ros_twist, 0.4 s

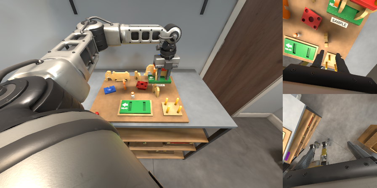R 368 -285 1159, 0 0 -100, 0 -100 0, 110. L 488 270 1015, 0 0 -100, 77 -64 0, 38. Base. Head 44 45. Camera 98 57 1318, 51 49 -71, 69 -72 0

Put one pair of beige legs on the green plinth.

right_twist: {linear: {x: 0.000, y: 0.000, z: 0.000}, angular: {x: 0.00, y: 0.00, z: 0.00}}
right_gripper: {position: 0.110}
left_twist: {linear: {x: -0.007, y: 0.067, z: -0.085}, angular: {x: -0.01, y: 0.01, z: 0.56}}
left_gripper: {position: 0.038}
cmd_vel: {linear: {x: 0.000, y: 0.000}, angular: {z: 0.000}}
head: {pan: 0.00, tilt: 0.00}
